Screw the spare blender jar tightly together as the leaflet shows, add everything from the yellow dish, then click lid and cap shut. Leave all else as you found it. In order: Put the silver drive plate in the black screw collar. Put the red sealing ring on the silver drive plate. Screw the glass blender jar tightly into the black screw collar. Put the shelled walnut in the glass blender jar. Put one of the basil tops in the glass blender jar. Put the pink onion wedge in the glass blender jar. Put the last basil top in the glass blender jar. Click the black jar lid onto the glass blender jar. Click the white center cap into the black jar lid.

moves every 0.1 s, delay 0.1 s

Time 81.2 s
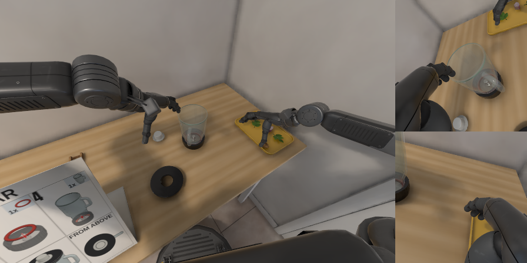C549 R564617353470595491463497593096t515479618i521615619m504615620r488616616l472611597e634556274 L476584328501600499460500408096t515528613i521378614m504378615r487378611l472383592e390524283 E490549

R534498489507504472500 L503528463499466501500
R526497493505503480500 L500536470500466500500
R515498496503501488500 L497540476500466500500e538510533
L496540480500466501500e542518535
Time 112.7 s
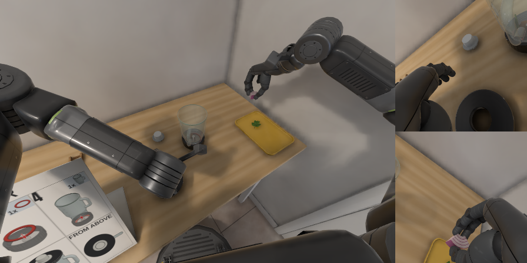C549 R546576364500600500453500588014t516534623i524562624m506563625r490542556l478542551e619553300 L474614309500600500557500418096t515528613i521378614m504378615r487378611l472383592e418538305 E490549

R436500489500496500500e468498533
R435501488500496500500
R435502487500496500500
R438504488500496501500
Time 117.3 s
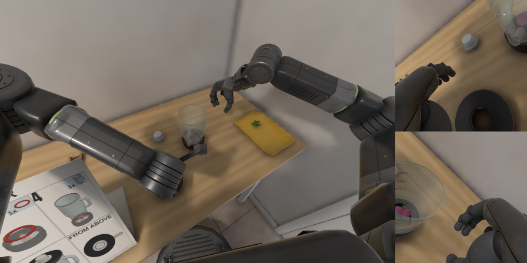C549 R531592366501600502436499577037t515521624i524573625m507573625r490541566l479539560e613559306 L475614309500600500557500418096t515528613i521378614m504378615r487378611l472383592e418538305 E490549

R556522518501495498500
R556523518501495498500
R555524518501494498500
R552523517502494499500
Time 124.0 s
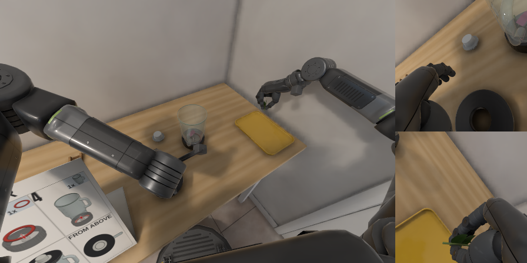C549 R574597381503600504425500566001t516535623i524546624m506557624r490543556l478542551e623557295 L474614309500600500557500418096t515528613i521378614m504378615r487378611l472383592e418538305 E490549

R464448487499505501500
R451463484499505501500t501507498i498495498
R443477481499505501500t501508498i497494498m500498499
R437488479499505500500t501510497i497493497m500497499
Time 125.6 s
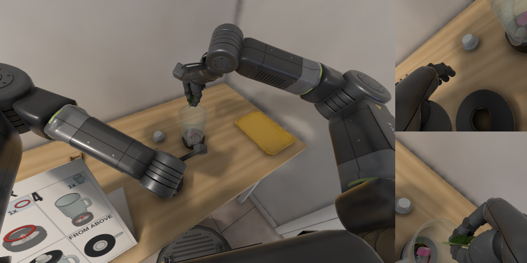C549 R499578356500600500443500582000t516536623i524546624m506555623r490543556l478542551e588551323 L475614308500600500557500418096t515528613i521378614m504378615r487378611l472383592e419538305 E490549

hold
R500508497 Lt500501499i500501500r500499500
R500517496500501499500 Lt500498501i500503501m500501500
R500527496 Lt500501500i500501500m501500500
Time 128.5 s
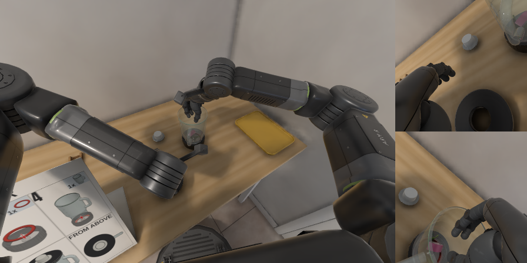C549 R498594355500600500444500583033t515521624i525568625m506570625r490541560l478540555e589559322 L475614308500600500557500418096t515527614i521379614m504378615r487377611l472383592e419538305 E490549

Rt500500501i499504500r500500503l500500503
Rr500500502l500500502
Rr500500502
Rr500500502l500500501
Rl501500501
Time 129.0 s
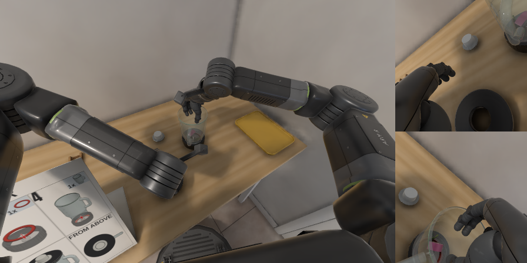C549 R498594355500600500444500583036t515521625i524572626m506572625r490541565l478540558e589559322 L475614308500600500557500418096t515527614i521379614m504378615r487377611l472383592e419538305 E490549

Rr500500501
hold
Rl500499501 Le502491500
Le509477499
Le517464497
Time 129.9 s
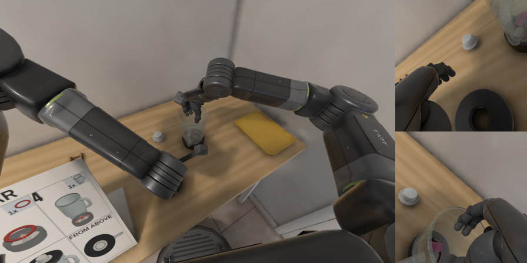C549 R498594355500600500444500583036t515521625i524572626m506572625r490540566l479539560e589559322 L475614308500600500557500418096t515527614i521379614m504378615r487377611l472383592e430519302 E490549

hold
L499499499
hold
hold
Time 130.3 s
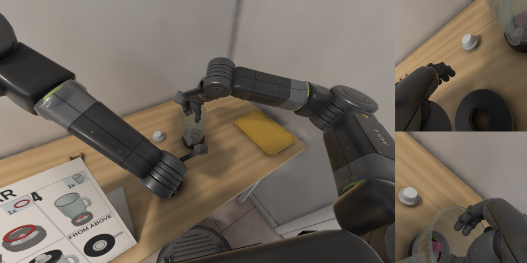C549 R498594355500600500444500583036t515521625i524572626m506572625r490540566l479539560e589559322 L475614308500600500557500418096t515527614i521379614m504378615r487377611l472383592e432516301 E490549

R499490499 L500508498e499514506
R501480499 L501518497e496528512
R507472497 L501526498e495539514
R517473495500499500500 L500527499500500500500e493540512
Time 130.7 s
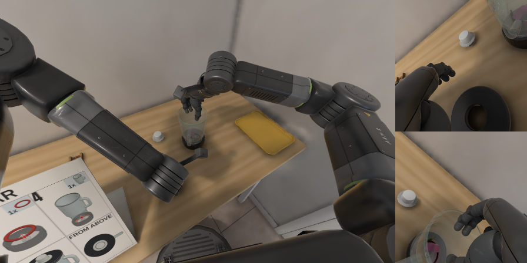C549 R499588355500600500444500583036t515521625i524572626m506572625r490540566l479539560e589556322 L475621308500600500557500418096t515527614i521379614m504378615r487377611l472383592e431525305 E490549

R534484492 L500525498e492539509
R549500489500498500500 L500520498e493535505
R556514487500497500500e553507464 L501515498e493526502
R556520487500496500500e552506458 L501509499e494517500
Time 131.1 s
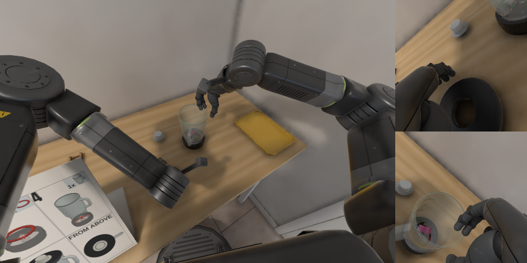C549 R517586351500600500442500581036t515521625i524572626m506572625r490540566l479539560e606555312 L476629307500600500557500418096t515527614i521379614m504378615r487377611l472383592e428539308 E490549

R554523488500496500500e550504453 L500504500e496509501
R550528488499497500500
R543526490499497500500
R536525491500497500500
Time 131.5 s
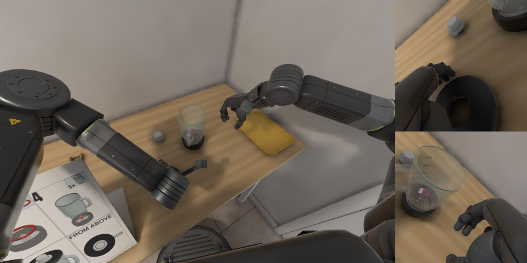C549 R538597347500600500438500578036t515521625i524572626m506572625r490540566l479539560e623558294 L475631308500600500557500418096t515527614i521379614m504378615r487377611l472383592e427543308 E490549

R527521493500497500500
R519516495
R509508497
hold
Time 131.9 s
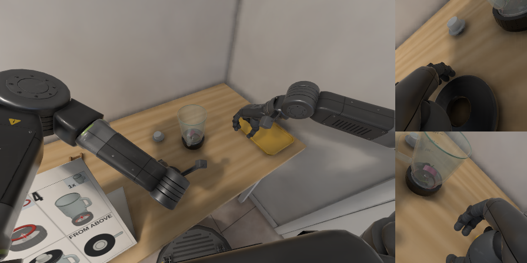C549 R546605345500600500436500576036t515521625i524572626m506572625r490540566l479539560e629557285 L475631308500600500557500418096t515527614i521379614m504378615r487377611l472383592e427543308 E490549

hold
R499499500
Lt500497502i500501501m500503502r500504502l500503503
Lt500492505i500507505m500509506r500509506l500508507
Lt500488507i500511508m500512508r500512508l500512509
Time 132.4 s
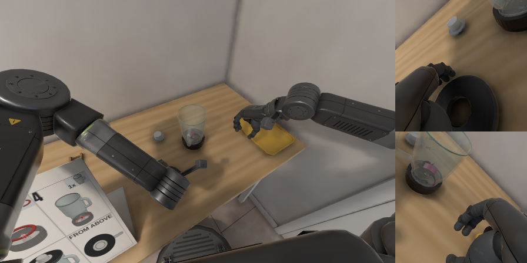C549 R547605345500600500436500576036t515521625i524572626m506572625r490540566l479539560e629557285 L475631308500600500557500418096t515524616i521381615m504381618r487381614l472386595e427543308 E490549

Li500511507m500512507r500511507l500511507
Lt501499501i500511506m500505503r500505503l500506504
Lt501504497i500503501m500501500r500504502l500501501
Lt500496500i500505501m500501499l500499500
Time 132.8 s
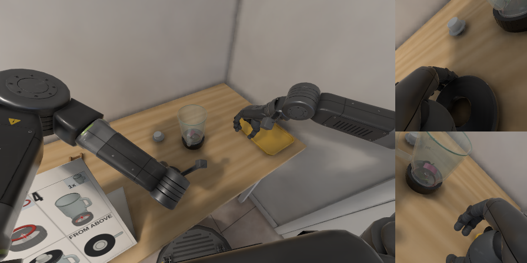C549 R547605345500600500436500577036t515521625i524572626m506572625r490540566l479539560e629557285 L475631308500600500557500418096t515521619i521388621m504390624r487391620l472396602e427542308 E490549

Lt500486504i500507502m500504500
L499499499t500483505i500507502
L499492499i500510504m500506502r500502500l500501500e493503499
L499484499t498490502i500513505m500508502e488503498
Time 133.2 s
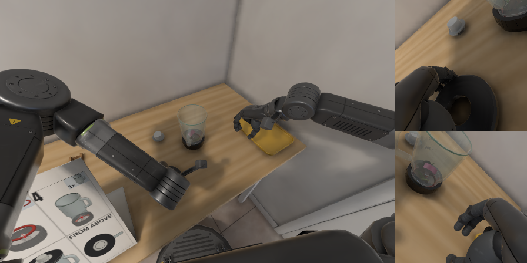C549 R547605345500600500436500577036t515521625i524572626m506572625r490540566l479539560e629557285 L475630308500600500557500418096t517514621i521386620m504389623r487392621l472396603e426543308 E490549

L499472499m500510502r500503501e487491496
L499462500500499500500t497491502r501505501
L499450500500498500500
L500444501500496500500e494456488
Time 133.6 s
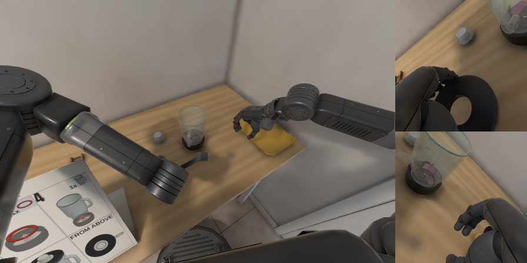C549 R547606345500600500436500577036t515521625i524572626m506572625r490540566l479539560e629558285 L475617308500600500558500419096t516515621i522387621m504390623r488394621l473400604e421537306 E490549

L502439506500495500500t497489502m501507501r500502501e496452485
L506440512500494500500e497459485
L512445525500494500500e502469489
L517457536500494500500
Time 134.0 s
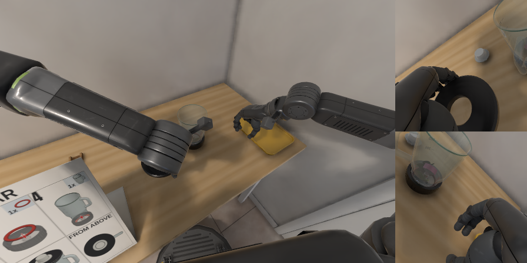C549 R547604345500600500436500577036t515521625i524572626m506572625r490540566l479539560e629557285 L478592314500600500564500423096t515515621i522387621m504390623r487394621l473400604e420519300 E490549

L522471548500494500500
L525485554500495500500
L526495557500495500500
L526498556501494500500
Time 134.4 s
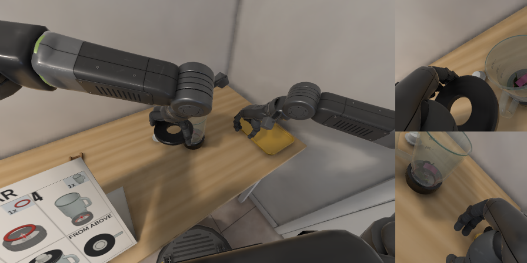C549 R547604345500600500436500577036t515521625i524572626m506572625r490540566l479539560e629557285 L488583335500600499570500429096t515515621i522387621m505390623r487394621l473400604e430518302 E490549

L524498551501494499500
L521497544501495499500t498490502i498512504m500508502r501504501e531524512
L515497534502496500500e525524510
L510499524502497500500e521513505
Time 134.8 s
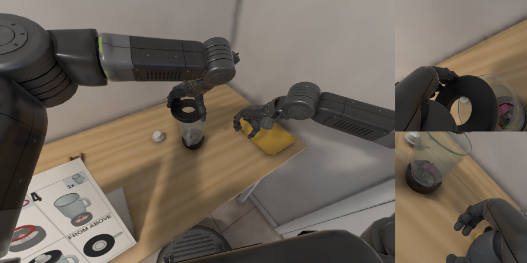C549 R546604345500600500436500577036t515521625i524572626m506572625r490540566l479539560e628557285 L497583353500600499575499434096t515515621i521387621m504390624r488394622l472399604e443526307 E490549

L505499513e512503501
hold
L499499499
hold
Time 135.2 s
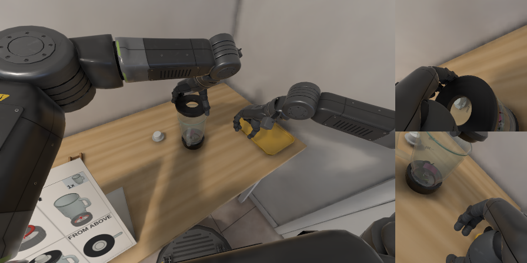C549 R546604345500600500436500576036t515521625i524572626m506572625r490540566l479539560e628557285 L498583357500600500576500435096t515515621i521387621m504390624r488394622l472399604e446527307 E490549

Rt500498500i500502500m500502501 L499500499
Rt500493500i500507500m500507501 L498506498503500499500e496510503
L497513497505500498500e491519505
Rm500504500 L497517496
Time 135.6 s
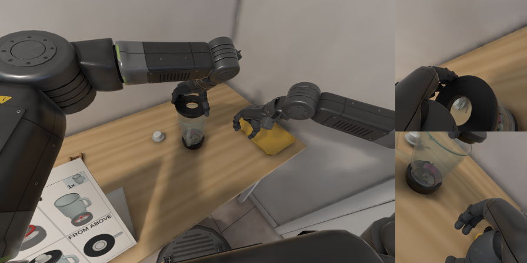C549 R546605345500600500436500577047t515516625i524578626m506578626r490540566l479539560e628557285 L498586357501600504576501435096t515515621i521387621m504390624r488394622l472399604e443531308 E490549

L498516498502500499500
L499512499
L499510498
L499508498
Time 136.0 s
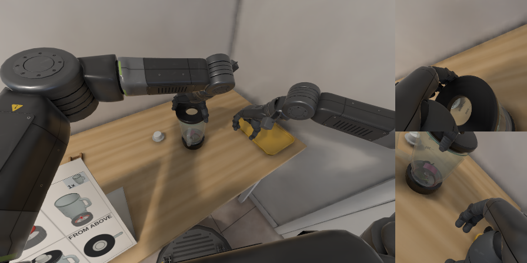C549 R546605345500600500436500577050t515514625i524579626m506579626r490540566l479539560e629557285 L498591356502600505576502435096t515515621i521387621m504390624r488394622l472399604e443535309 E490549

L499506499e501511502
L499506499t497491501e500513502
L499508499e500514502
L499509499e500509501
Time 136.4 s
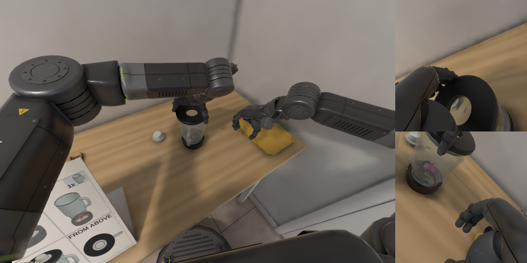C549 R546604345500600500436500577050t515514625i524579626m506579626r490540566l479539560e629557285 L498593357502600506576502435096t515515621i521387621m504390624r488394622l472399604e442538310 E490549

L499511499
L498510499499500500500
Lt501489502i500513504m500506500r500503501
hold
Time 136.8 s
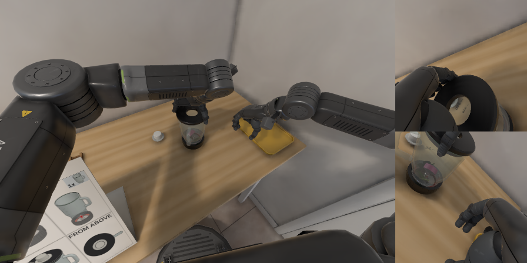C549 R546604345500600500436500577050t515514625i524579626m506579626r490540566l479539560e628557286 L498593357502600506576502435096t515515621i521387620m504391624r488394622l472399604e442539310 E490549

hold
L498504499
L499499499
L499495500
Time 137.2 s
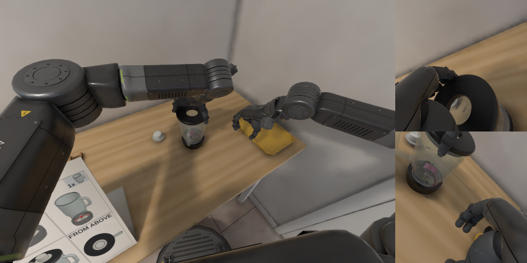C549 R546604345500600500436500577050t515514625i524579626m506579626r490540566l479539560e629557285 L498593357503600505576501435096t516514621i522387620m505391623r488394622l472398604e442539310 E490549

L499492500
L498491499
hold
Lt497490502
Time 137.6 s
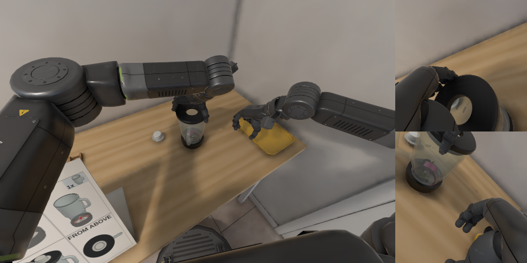C549 R546604345500600500436500577050t515514625i524579626m506579626r490540566l479539560e629557284 L498591356502600505576501435096t517514621i521387620m504391623r487395622l472398604e442538309 E490549

hold
hold
hold
hold
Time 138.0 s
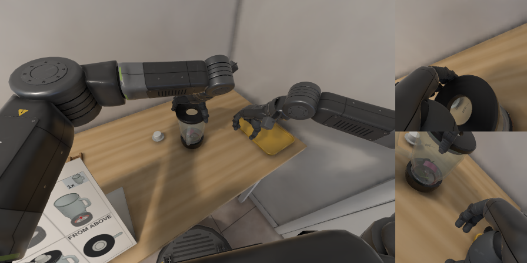C549 R546604345500600500436500577050t515514625i524579626m506579626r490540566l479539560e629557285 L498591356502600505576502435096t516515621i521387620m504391623r487395622l472398604e442538309 E490549

R498499498
hold
hold
hold
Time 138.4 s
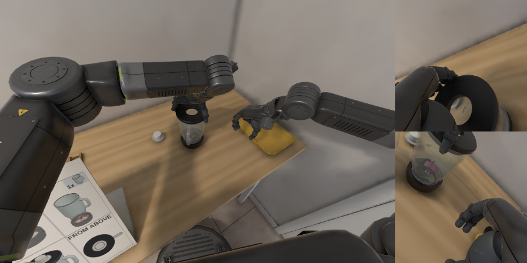C549 R546604345500600500436500576050t515514625i524579626m506579626r490540566l479539560e629557285 L498591356502600505576502435096t516515621i521387620m504391623r487395622l472398603e442538309 E490549

L498500499
L497502500
R499499499 L497502500
L498500499
L498500498
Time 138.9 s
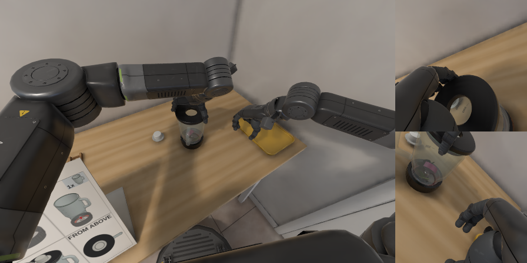C549 R546604345500600500436500577050t515514625i524579626m506579626r490540566l479539560e629557285 L497592357502600505576501435096t516515621i521387620m504391623r487394622l472398603e442539309 E490549

hold
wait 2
Lt498494502i500506503m500503501r501501500l500499500
Lt501500500i500500501m500500501r500501500
Lt500501499i500500499m500499499r500499500
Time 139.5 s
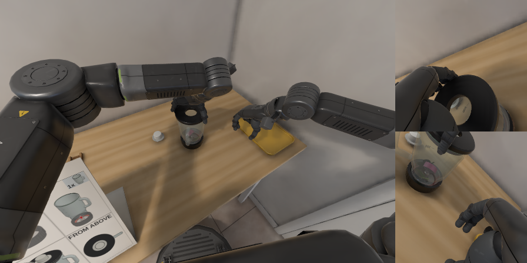C549 R546604345500600500436500577050t515514625i524579626m506579626r490540566l479539560e629557285 L497593357503600505576501435096t516516621i521385620m504389623r487394622l472397603e441539310 E490549

L500500499t500501499i500500499m500499498r500498499l500499499
Lt500502499i500499499m500498498r500498499l500498499
Lt500502499i500498498m500497498r500497498
Lt503508496i500493494m500491494r501492495l500491494
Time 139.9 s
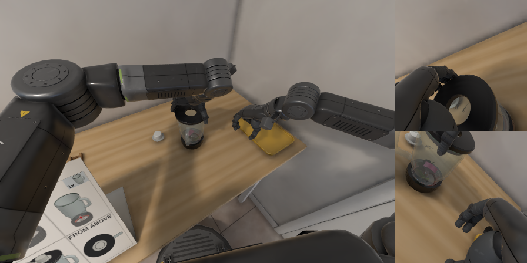C549 R546604345500600500436500577050t515514625i524579626m506579626r490540566l479539560e629557285 L497593357502600505576501435096t516518619i521384618m504387621r487391620l472395602e442539310 E490549

Lt500508495i500494495r501487492l501490492
Lt500507496i500497498r500491494
Lt498503498r500494496l500495496
L499493499
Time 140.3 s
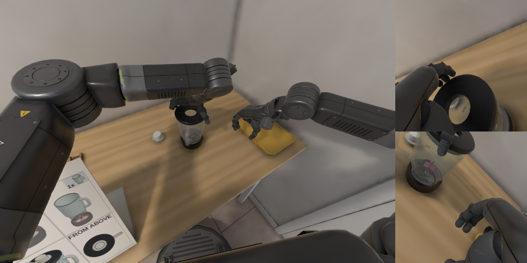C549 R546604345500600500436500577050t515514625i524579626m506579626r490540566l479539560e628557285 L497593357502600505576502435096t516527615i521379614m504379616r487379613l473387596e442539310 E490549

L499482499l499496496
L492471497l499497497e494480496
L479465495e485466492
R496494499 L461468492500499500500e469459486
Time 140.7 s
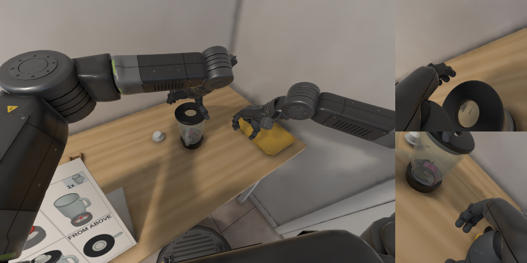C549 R546605345500600500436500577050t515514625i524579626m506579626r490540566l479539560e628557285 L494583356502600505576502435096t516527614i521379614m504379616r488378612l472385594e438531308 E490549

R490486500500502500500 L444477488499499500500e453468482
R482474501500505500500 L434488486499498500500e444485481
R473465503500507499500 L430493486499498500500e441495478
R465459505500509499500 L431495487e444499475
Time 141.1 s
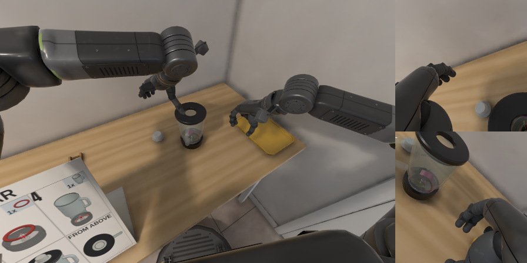C549 R540596346500600500440500580050t515514625i524579626m506579626r490540566l479539560e625557292 L469577352502600505578501437096t516527614i521379614m504379616r488378612l472384594e416523300 E490549

R456458507500510500500 L431497487498499501500e445500470
R448461507500510500500 L431497486498498501500
R442468508500510500500e446484550 L432497486
R439477508500510499500 L432497486499498501500
